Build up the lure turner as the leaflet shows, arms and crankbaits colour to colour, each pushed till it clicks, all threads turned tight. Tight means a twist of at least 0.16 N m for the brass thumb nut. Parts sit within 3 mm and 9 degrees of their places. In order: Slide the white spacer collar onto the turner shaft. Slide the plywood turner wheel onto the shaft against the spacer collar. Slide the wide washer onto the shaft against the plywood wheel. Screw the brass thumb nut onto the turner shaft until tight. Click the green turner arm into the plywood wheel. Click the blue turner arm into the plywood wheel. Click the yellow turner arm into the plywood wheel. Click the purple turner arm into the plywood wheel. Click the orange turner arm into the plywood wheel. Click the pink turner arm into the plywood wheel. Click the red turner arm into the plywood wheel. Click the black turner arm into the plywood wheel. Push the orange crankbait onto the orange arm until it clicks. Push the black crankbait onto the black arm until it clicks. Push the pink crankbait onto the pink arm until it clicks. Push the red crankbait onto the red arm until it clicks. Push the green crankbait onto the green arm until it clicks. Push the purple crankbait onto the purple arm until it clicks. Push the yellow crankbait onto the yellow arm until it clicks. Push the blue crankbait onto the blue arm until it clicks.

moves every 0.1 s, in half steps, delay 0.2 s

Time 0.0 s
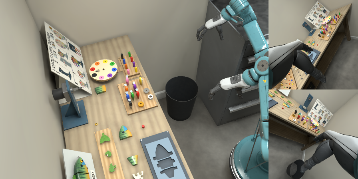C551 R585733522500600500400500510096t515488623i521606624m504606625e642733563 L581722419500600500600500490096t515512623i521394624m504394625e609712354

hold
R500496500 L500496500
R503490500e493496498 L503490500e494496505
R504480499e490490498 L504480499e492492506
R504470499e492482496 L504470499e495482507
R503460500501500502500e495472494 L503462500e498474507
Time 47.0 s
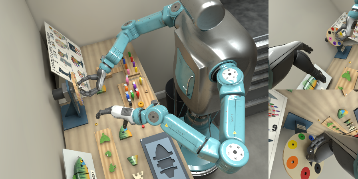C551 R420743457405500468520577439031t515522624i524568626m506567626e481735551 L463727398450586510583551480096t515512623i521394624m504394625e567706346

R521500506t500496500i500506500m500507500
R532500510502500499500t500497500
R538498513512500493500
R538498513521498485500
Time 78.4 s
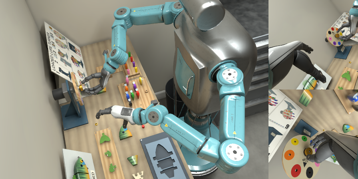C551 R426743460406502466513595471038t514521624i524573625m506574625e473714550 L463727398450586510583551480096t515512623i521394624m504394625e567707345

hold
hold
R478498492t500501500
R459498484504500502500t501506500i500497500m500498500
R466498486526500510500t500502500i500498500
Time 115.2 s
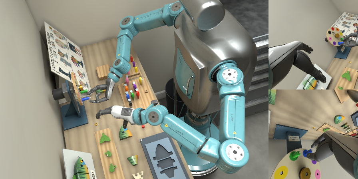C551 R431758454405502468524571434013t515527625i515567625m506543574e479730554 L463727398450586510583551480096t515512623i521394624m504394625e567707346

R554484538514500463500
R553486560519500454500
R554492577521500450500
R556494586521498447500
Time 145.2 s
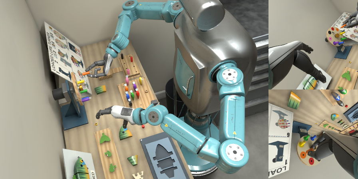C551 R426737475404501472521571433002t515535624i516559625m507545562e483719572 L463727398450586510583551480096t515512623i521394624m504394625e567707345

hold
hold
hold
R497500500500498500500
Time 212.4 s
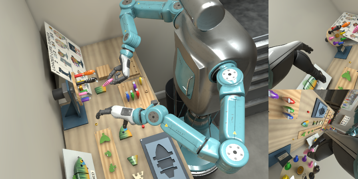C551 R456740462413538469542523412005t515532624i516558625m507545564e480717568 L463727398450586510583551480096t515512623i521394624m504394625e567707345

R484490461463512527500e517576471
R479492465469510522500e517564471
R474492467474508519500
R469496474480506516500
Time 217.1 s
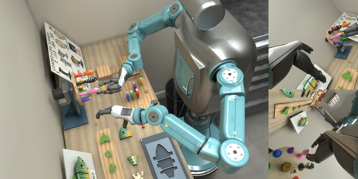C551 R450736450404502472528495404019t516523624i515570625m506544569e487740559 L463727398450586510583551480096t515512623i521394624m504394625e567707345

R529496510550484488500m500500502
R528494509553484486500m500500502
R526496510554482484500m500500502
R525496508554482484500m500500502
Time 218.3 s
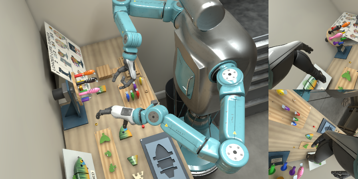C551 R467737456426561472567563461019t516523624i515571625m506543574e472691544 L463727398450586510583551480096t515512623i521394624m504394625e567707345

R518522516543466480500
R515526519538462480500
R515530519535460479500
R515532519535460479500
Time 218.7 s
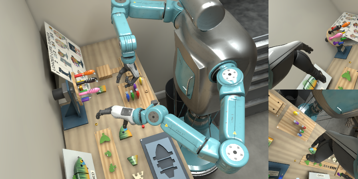C551 R472742459441578479580560499019t516523624i515571625m506543574e471690535 L463727398450586510583551480096t515512623i521394624m504394625e567707345

R515532519534458478500
R515530519531456478500
R515530519528456477500
R514532520525456477500e503514469
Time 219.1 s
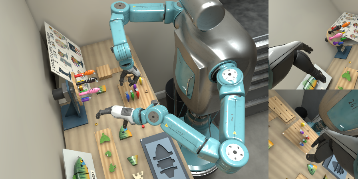C551 R476749464460590484583543537019t516523624i515571625m506543574e471694527 L463727398450586510583551480096t515512623i521394624m504394625e567707345

R515532519522456477500
R515532516520456476500e505510471
R516534513516460479500e506502472
R516534513515466483500
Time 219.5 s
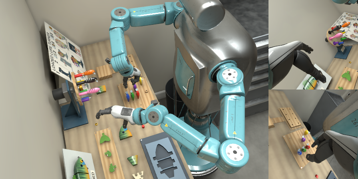C551 R480755468481598491571520567019t516523624i515571625m506543574e472697521 L463727398450586510583551480096t515512623i521394624m504394625e567707345

R517536512511472486500
R519538511509476485500
R516532507507482489500
R514526504504486492500
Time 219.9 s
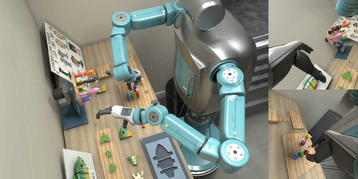C551 R484763471495600498555505584019t516523624i515571625m506543574e473701516 L463727398450586510583551480096t515512623i521394624m504394625e567707346

R508518501
R504510502502496499500
hold
R500500500500500500500
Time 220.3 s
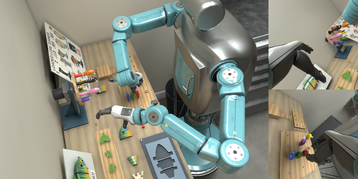C551 R486768472500600500547500588019t516523624i515571625m506543574e473704515 L463727398450586510583551480096t515512623i521394624m504394625e567707346

hold
hold
R502514499
R502530499
R502538499
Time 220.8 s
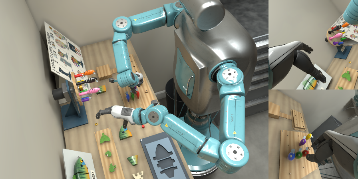C551 R487769472500600500547500588019t516523624i515571625m506543574e473704515 L463727398450586510583551480096t515512623i521394624m504394625e567706346

R500536500
R500528500e502508496
R500520500
R499510498
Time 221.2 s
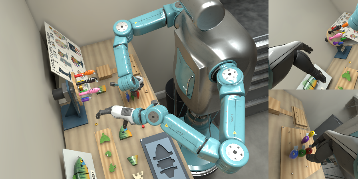C551 R487776471500600500547500588019t516523624i515571625m506543574e474708514 L463727398450586510583551480096t515512623i521394624m504394625e567707346

hold
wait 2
Rt500503501i500495500
hold
Rt500504500i500495500
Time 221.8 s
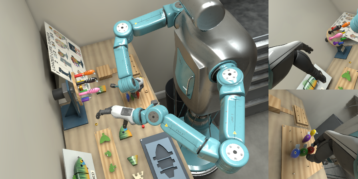C551 R487777471500600500547500588019t516523624i515571625m506543574e474708513 L463727398450586510583551480096t515512623i521394624m504394625e567707345

Rt499505500i500495500
Rt499505500i500495500
Rt499504500i500494500
Rt500505500i500494500
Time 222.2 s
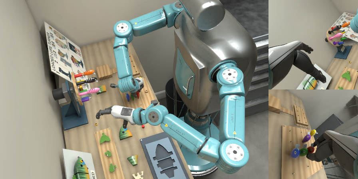C551 R487777471500600500547500588011t515528624i515564626m506543574e474708513 L463727398450586510583551480096t515512623i521394624m504394625e567707345

Rt501503499i501496499
Rt501509497i501492497m500500498
Rt501514496i502487495m500500497
R500492500t501515495i502487495m500500497
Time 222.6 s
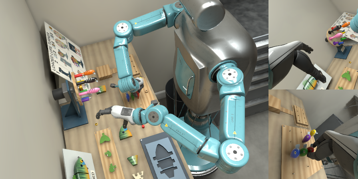C551 R487777471500600500547500588007t515530625i516561626m506543574e474708513 L463727398450586510583551480096t515512623i521394624m504394625e567707345

R500476500i503486495m500500497
R497462500497504505500t502515496m500500497
R494454499493514513500i502486495m500500497
R492450499488524520500t503514496m500500497
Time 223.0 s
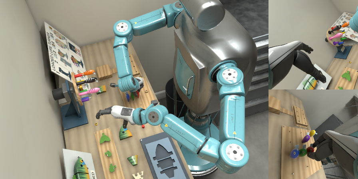C551 R487774471500600500547500588005t514532624i516560625m506544571e473706514 L463727398450586510583551480096t515512623i521394624m504394625e567707345

R490446498486530527500
R487446497483536529500m500500497e493450536
R483448498480538532500
R477452500474538531500t503514496m500500497
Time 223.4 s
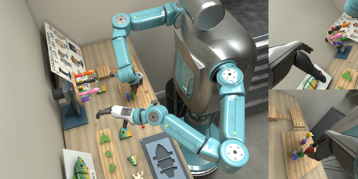C551 R484763471483598493561517578005t514532624i516560625m506544567e472697521 L463727398450586510583551480096t515512623i521394624m504394625e567707345

R473456501471536531500
R468460502470536530500
R467464504467534529500m500501498
R466468502466532528500
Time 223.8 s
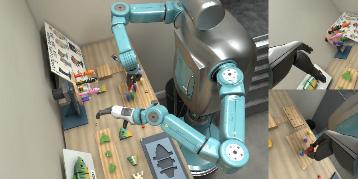C551 R478753470457589483572545554005t514532624i516560625m506544564e471690532 L463727398450586511583551480096t515512623i521394624m504394625e567707345

R464468503464532529500
R464470503461530529500
R463470505460528527500e510490556
R463470505460526527500
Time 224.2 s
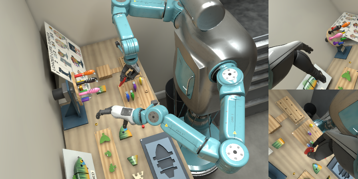C551 R470746471435572475569569522006t514532624i516560625m506545563e472687544 L463727398450586511583551480096t515512623i521394624m504394625e567707345

R463470505457524527500
R463470502455522527500
R461472503453518525500
R461472503453516525500
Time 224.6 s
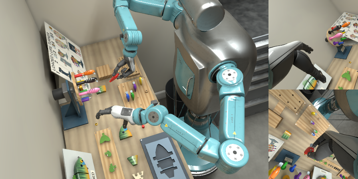C551 R461739471418549470554583487006t514532624i516560625m506545562e474687555 L463727398450586510583551480096t515512623i521394624m504394625e567707345

R463474502455514524500
R463476499459512523500
R462478497464510522500
R461482496467508519500
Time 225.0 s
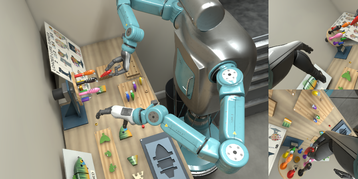C551 R453732471408524469537581454006t515532624i516560625m506545562e477694565 L463727398450586510583551480096t515512623i521394624m504394625e567707345

R459488494471506515500
R461492493479504512500
R465496492486502509500
R474498493t504515496i502487496
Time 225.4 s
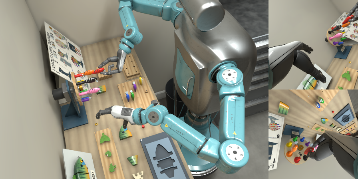C551 R445728471405505471524572435006t515532624i516560625m506545562e478701569 L463727398450586510583551480096t515512623i521394624m504394625e567707345

R483500495497500503500
hold
hold
R500500500
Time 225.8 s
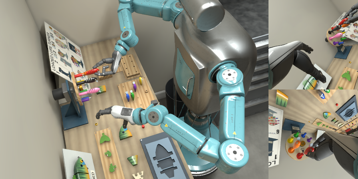C551 R440727469404501471521569431006t516532624i516561626m506545562e478703569 L463727398450586510583551480096t515512623i521394624m504394625e567707345

Rt501513496i502485495
hold
hold
R500500500506502501500
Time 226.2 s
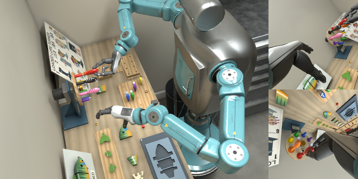C551 R440727469404501471521569431006t516532624i515561626m506545562e478703569 L463727398450586510583551480096t515512623i521394624m504394625e567707345

R499500498511502504500
R499500498515500506500
R499500498517500505500
R497500500515502503500
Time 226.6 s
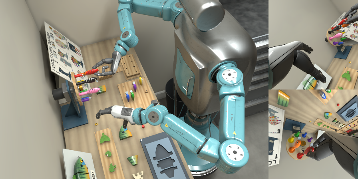C551 R440727469404500472520573435006t516532624i515561626m506545562e477701567 L463727398450586510583551480096t515512623i521394624m504394625e567707345

R497500500514502504500
R499502498515500506500e495480484
R499500498514500504500
R496498498510500502500
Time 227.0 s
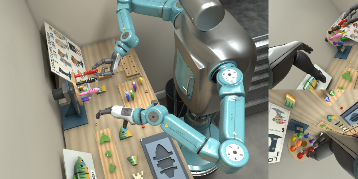C551 R439728469404501472517580443006t516532624i515561626m506545562e476698564 L463727398450586510583551480096t515512623i521394624m504394625e567707345

R493500498
R490500498
R490500498
R492500496
